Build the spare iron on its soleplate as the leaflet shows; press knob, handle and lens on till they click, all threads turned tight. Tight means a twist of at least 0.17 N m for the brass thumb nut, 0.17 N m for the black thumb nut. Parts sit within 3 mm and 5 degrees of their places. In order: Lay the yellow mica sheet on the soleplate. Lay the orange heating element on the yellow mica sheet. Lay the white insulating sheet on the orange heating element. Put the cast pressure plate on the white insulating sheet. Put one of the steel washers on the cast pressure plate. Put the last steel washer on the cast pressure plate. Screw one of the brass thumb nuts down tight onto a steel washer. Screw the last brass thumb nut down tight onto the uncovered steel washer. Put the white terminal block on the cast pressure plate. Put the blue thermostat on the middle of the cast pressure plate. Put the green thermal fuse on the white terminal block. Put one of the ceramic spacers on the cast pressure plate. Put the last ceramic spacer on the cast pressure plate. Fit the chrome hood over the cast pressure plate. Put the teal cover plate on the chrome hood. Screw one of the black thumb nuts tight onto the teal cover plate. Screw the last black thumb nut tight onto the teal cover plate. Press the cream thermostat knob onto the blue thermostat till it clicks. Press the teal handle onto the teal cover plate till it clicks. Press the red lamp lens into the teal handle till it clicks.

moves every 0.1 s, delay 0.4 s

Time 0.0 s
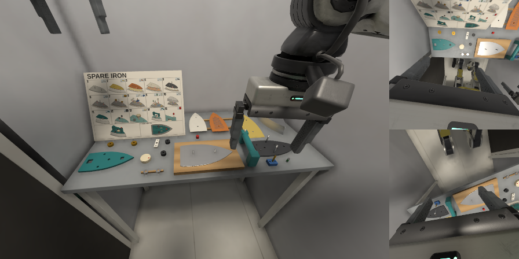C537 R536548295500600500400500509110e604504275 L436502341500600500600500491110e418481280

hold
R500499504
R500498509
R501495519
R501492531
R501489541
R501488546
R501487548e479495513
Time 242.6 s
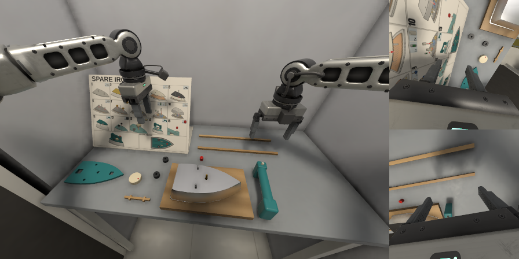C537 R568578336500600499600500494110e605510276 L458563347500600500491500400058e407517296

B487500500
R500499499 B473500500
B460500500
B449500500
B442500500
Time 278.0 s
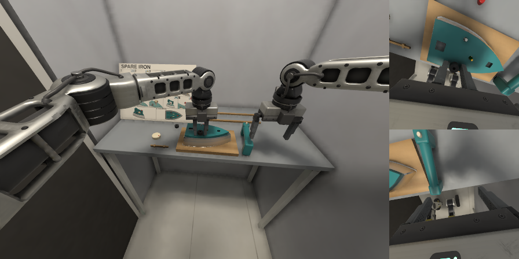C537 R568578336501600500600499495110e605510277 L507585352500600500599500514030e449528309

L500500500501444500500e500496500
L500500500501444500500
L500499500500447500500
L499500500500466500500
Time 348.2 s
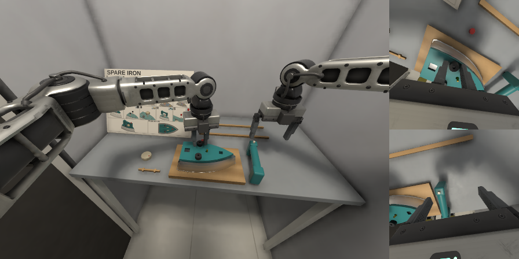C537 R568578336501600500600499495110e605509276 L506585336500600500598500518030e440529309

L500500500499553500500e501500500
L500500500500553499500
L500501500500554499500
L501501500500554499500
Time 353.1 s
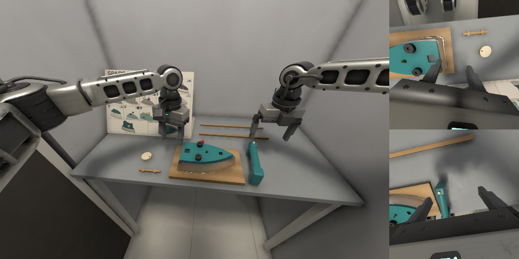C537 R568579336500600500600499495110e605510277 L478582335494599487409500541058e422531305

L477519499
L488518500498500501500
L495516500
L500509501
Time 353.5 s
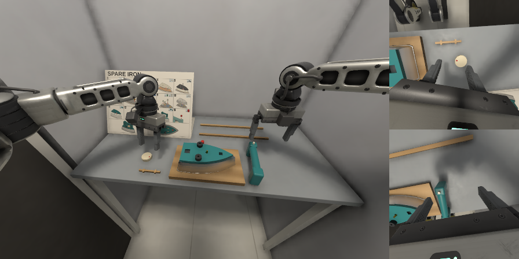C537 R568579336501600500600499494110e605509277 L457588335491597477408500539058e410533300

L501503500
L500500500
hold
hold
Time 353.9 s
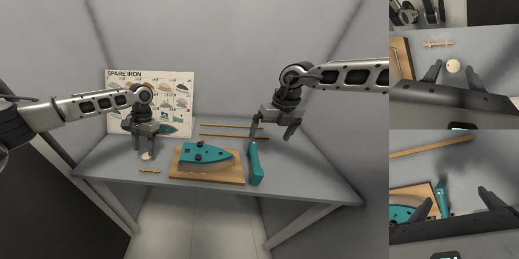C537 R568579336501600500600499494110e605510277 L452595334490596474408500538058e407537298

hold
L500504500
L500508501
L500513501
L500516502
L500514501
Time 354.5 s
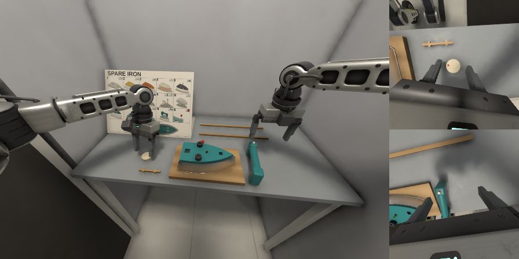C537 R568579336501600500600499494110e605510277 L452595334490596474408500538058e407537298

L500509500
L500504500
hold
hold
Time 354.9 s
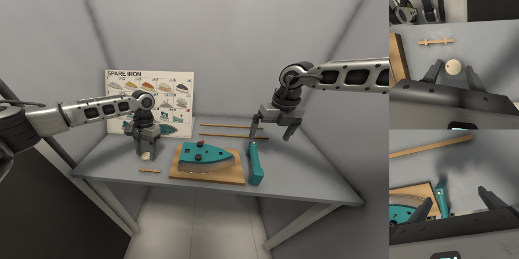C537 R568579336501600500600499495110e605510277 L452601335489596474408500538058e408539298

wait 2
L500500500501500500474
hold
L500500500500500500500
hold
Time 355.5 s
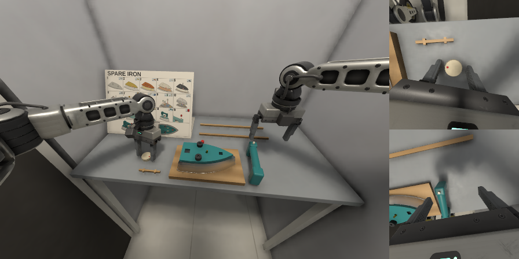C537 R568579336501600500600499495110e605510277 L452602335489596474408500538058e408540298

L500496500
L501490500
L507481499500499500500
L516471498500498500500e508485506
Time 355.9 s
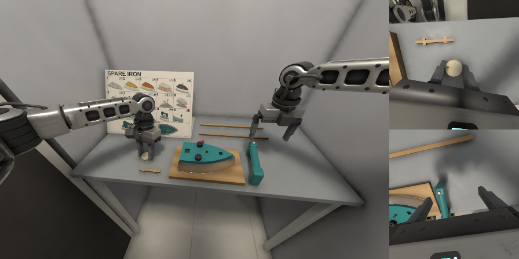C537 R568579336501600500600499494110e605510277 L452603335489596475408500538039e408540298

L528467496500496500500
L538470494500494500500
L546475493500493500500
L549477493499493500500
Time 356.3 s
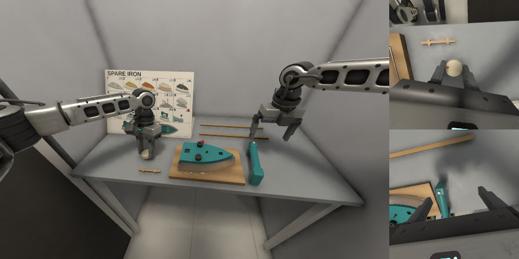C537 R568579336501600500600499494110e605510277 L454597335490596475407500538039e408539298

L550479493499493500500e534490512
L550480493500493500500e536489511
L550481493501492500500e537489509
L549481493500492500500
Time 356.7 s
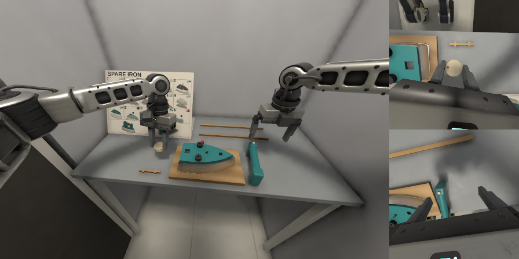C537 R568580336501600500600499494110e605510277 L471585332492596474404500529039e416534303

L544482494500493500500
L536485495500495499500
L529490496500496499500
L524493497500497500500
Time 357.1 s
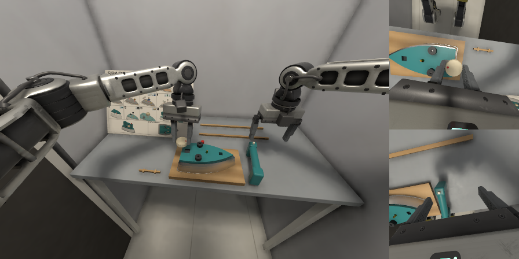C537 R568579336501600500600499495110e605510277 L493576329494596473402499518039e432529308

L519498498500497500500
L512505499
L505508499
hold
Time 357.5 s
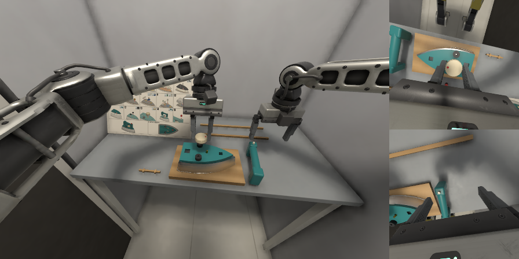C537 R568579336501600500600499495110e605510277 L508570327497596472401500511039e445527309

L500501500
hold
hold
hold
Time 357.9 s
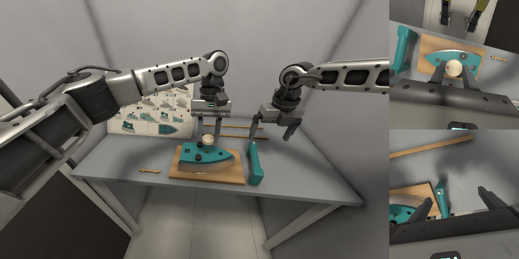C537 R568579336501600500600499495110e605510277 L512572326497596472400500509039e450527309

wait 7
L500506500
L500512500e498503500
L500518501500501500500e499504500
L500521501
L500520500
L500516500
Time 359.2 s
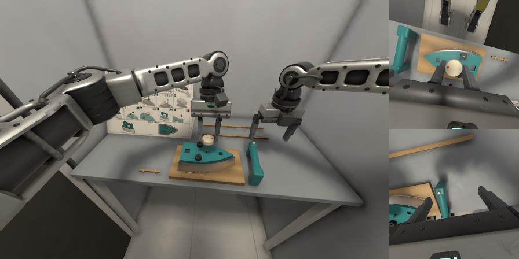C537 R568579336501600500600499494110e605510277 L512573327498596472400500509039e450528309

L500511500
L500507501
hold
L500501500
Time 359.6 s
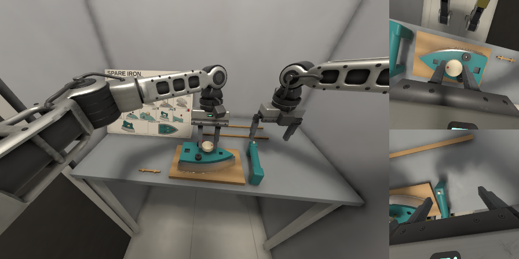C537 R568579336501600500600499495110e605509277 L512580327497596472401500510039e450531309

hold
hold
hold
L500503500500500500490
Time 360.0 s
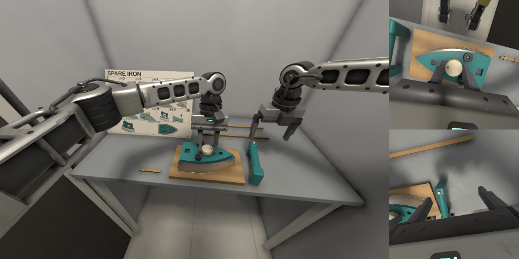C537 R568579336501600500600499494110e605509277 L512584327497596472400500510039e450533309

L500506500
L500507500
L500506500
L500509500
L500511500
L500514500
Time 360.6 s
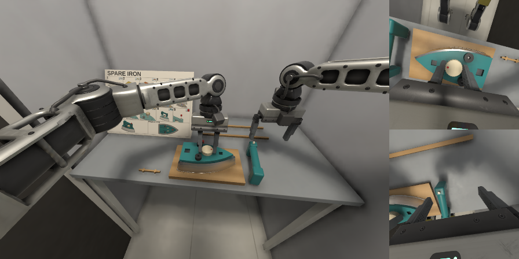C537 R568579336501600500600499495110e605509277 L512585327497596472400500510039e450533309

L500515500
L500518500
L500519500
L500518500
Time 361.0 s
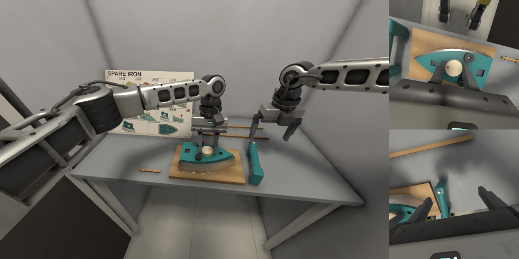C537 R568579336501600500600499495110e605510277 L512586327497596473400500510039e450534309

hold
L500512500
L500508500
L500503500
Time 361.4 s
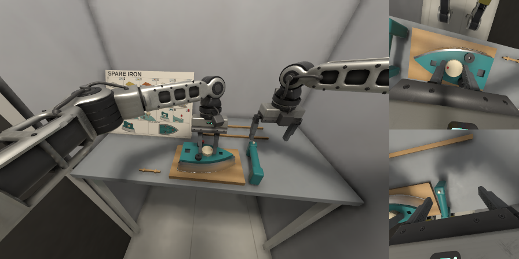C537 R568579337501600500600499495110e605510277 L513586327498596473400500510039e450534310

L500500500
L500499500
hold
hold
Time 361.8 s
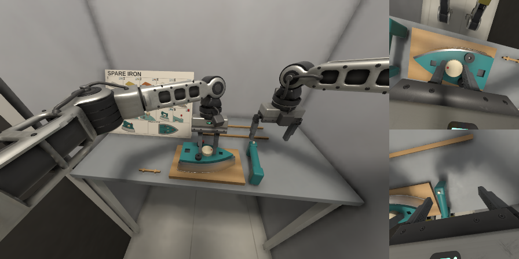C537 R568579336501600500600499495110e605510277 L512586327497596473400500510039e450534309

hold
R495500495500502500460 L500500500500500500510
R489498489500504500460 L500499500
R482496483500505500460 L500494500
R478496479500507500480 L499487501
R478498479500507500500 L495481506502498500500
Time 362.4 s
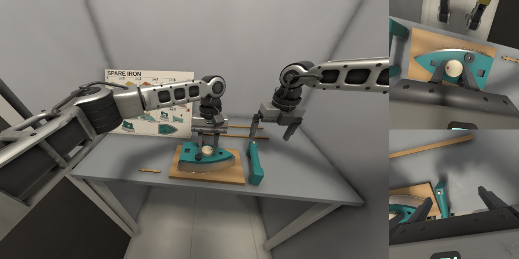C537 R568579336501600500600499494110e605509277 L512586327497596473400500510039e450534309

R482501482500506500500 L489478513503495500500e491485500
R487505488500504500500 L482484521504492500500e487487500
R493509493 L476493527506490500500e483491500
R497508497 L471499534507488500500
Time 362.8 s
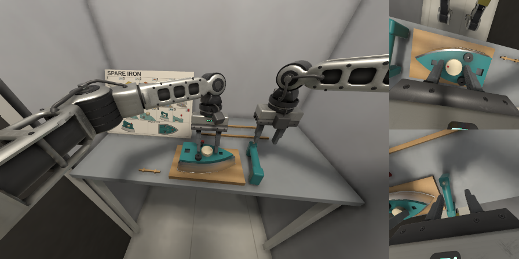C537 R561577330501600500599499487050e605507275 L512583327497596473401500510049e450533309

L467499538508486501500
L465500540508485501500
L466500539509486501500
L471500534508488502500
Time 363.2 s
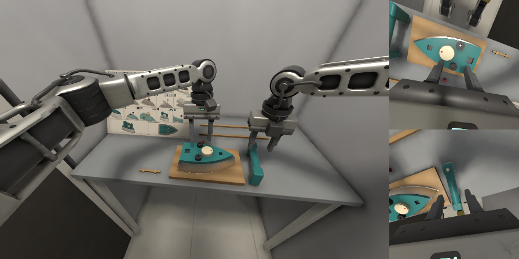C537 R555580324501600500598499481050e605506275 L505577335500598479400500499049e444528309

L475500528506489502500
L480501523505491502500
L483502519504493501500
L488505514503495501500
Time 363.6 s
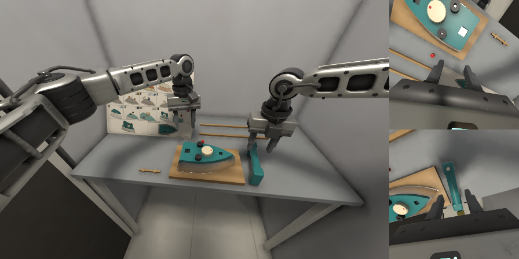C537 R555580324501600500598499481050e605506275 L491577352502600491402500478049e436527308

L492507509502497501500
L497505504
L499502501
hold
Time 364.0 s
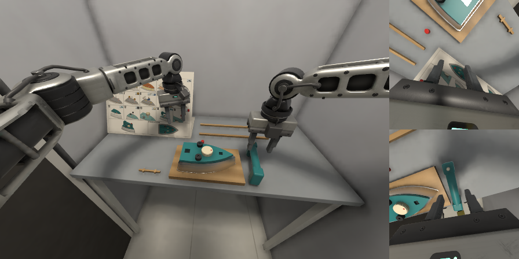C537 R555580324501600500598499481050e605506275 L482577362501600498406500465049e435527308

hold
hold
hold
hold
R500501501
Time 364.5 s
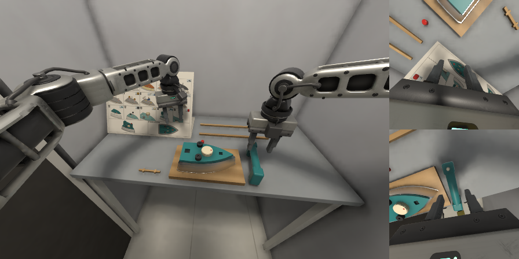C537 R555580324501600500598499481050e605506275 L479579365500600500407500463049e435528308

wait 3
R499507500500501500500
R499515500500502501500
R499522499
R500526499
R500523500
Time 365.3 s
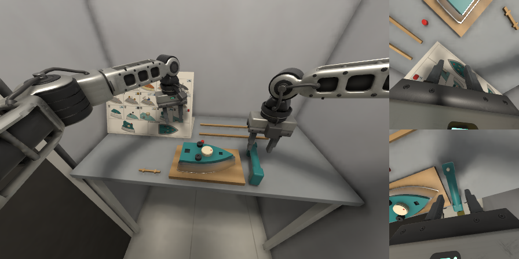C537 R555580324501600500598499481050e604507276 L479579365500600500407500463049e435528308

R500516500
R500507500
R500502500
hold
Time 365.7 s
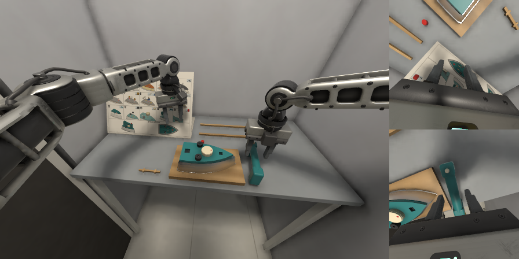C537 R554589324500600500598500479050e604510278 L479579365500600500407500463049e435528308

hold
hold
R500500500500500500462
hold
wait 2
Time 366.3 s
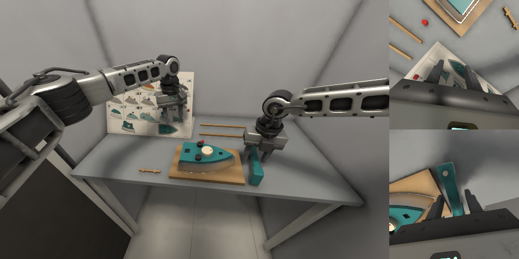C537 R555593324500600500598500479050e604512278 L479579365500600500407500463049e435528308

R500497500
R500491500
R498479500500501500500
R496467500500504500500
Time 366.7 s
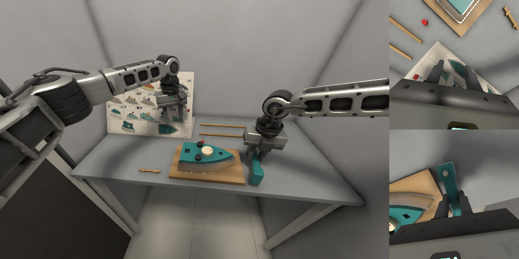C537 R555593324500600500598500479024e604512278 L479579365500600500407500463049e435528308

R489460501500510500500e492478497
R480457503500519500500
R471463503500527499500
R465474503499533500500
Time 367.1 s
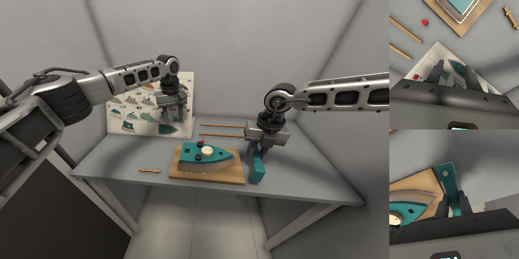C537 R554587324500600500597500478024e604510278 L479579365500600500407500463049e435528308

R461484504500536500500
R460492504500537500500
R461497504500537500500
R462499504500537500500e464490510
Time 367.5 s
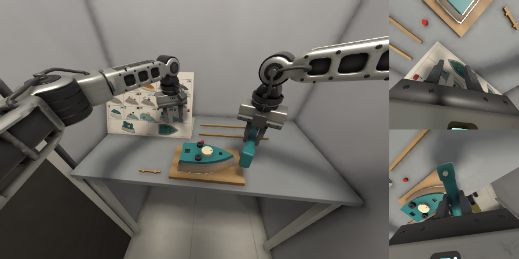C537 R545571325501600500586500448024e599501278 L479579365500600500407500463049e435528308

R464500504500535500500e465491507
R468500503500531500500
R473502503500526500500
R476504503501523501500
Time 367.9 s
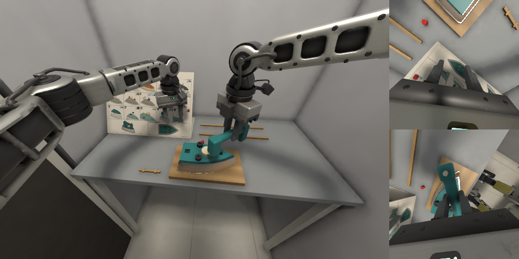C537 R528568327501600499546499411024e584496283 L479579365500600500407500463049e435528308

R481506501501518501500
R489509501500511500500
R495508500
R499505500500501500500
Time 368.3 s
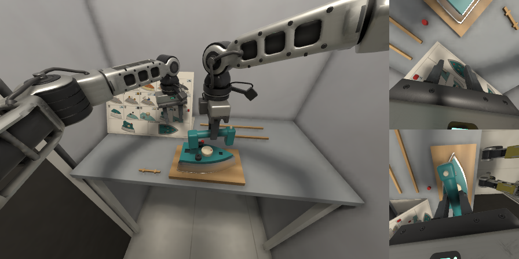C537 R514568328501600499504499400024e570493286 L479579365500600500407500463049e435528308

hold
hold
hold
R500499500
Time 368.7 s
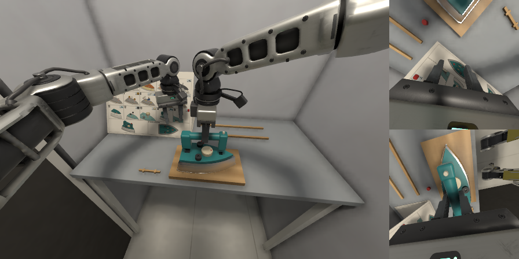C537 R510571328500600500490500400024e565494288 L479579365500600500407500463049e435528308

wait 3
R500504499
R500508499
R500511499
R500510500
R500509500
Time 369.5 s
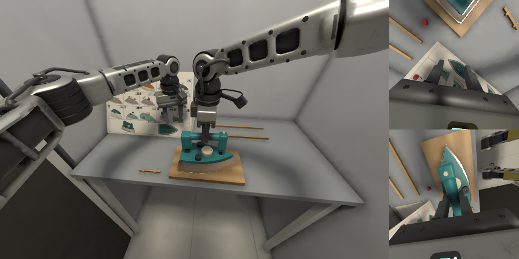C537 R510572328500600500490500401024e565494288 L479579365500600500407500463049e435528308

R500506500
R500504500
hold
hold
